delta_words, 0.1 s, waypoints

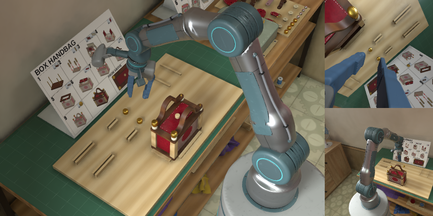R -104 1205 1091, -16 99 2, -98 -16 8, 36. Camera 1404, 0 76 65, 100 0 0

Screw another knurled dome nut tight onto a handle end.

R right 3 down 119 away 5 ccw 42 tipleft 1
